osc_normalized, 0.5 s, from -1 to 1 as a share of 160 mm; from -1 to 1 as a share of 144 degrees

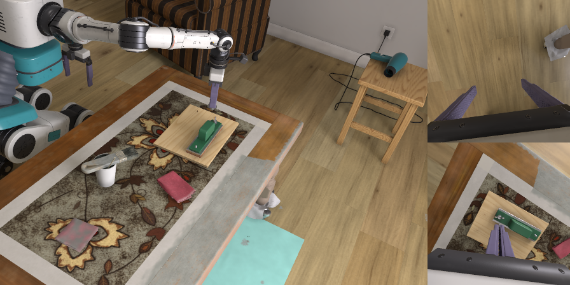R 266 -706 635, 1 -1 -100, -91 -41 -1, 3. L 368 58 374, 0 0 -100, 0 -100 0, 128. Base. Camera -886 -1222 1528, 70 30 -65, 48 -87 12

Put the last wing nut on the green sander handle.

[-0.474, -0.077, 0.007, -0.001, 0.000, 0.420, 0.99, 0.000, 0.000, 0.000, 0.000, 0.000, 0.000, -1.00, 0.000, 0.000, 0.000]
